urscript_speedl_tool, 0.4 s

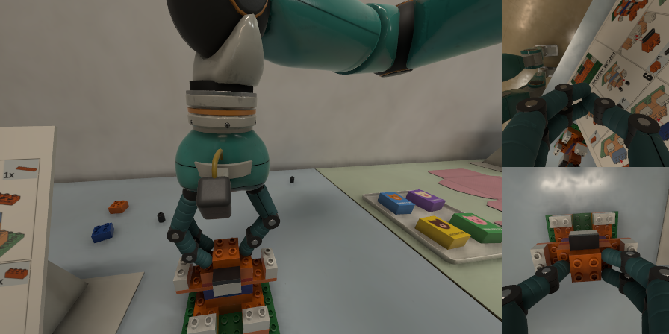R -30 172 153, -4 100 -1, -99 -4 -13, 32, tips 0 -25 145, 12 24 146, -12 24 146. L -275 74 10, 0 100 -1, -59 1 81, 0, tips 0 5 144, 12 -3 146, -12 -3 146. Base. Head -38 23. Camera 291, 0 39 92, 100 0 0

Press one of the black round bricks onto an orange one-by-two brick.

speedl(in_tool([0.000, -0.002, -0.006, 0.00, 0.00, 0.00]), a=5) # right
rq_move(174) # right
set_thumb([0.000, -0.009, 0.003]) # right
set_index([0.000, 0.003, 0.000]) # right
set_middle([0.000, 0.003, 0.000]) # right
speedl(in_tool([0.000, 0.000, 0.000, 0.00, 0.00, 0.00]), a=5) # left
rq_move(254) # left
set_thumb([0.000, 0.000, 0.000]) # left
set_index([0.000, 0.000, 0.000]) # left
set_middle([0.000, 0.000, 0.000]) # left
set_base([0.000, 0.000, 0.000])
set_head([0.00, 0.00])
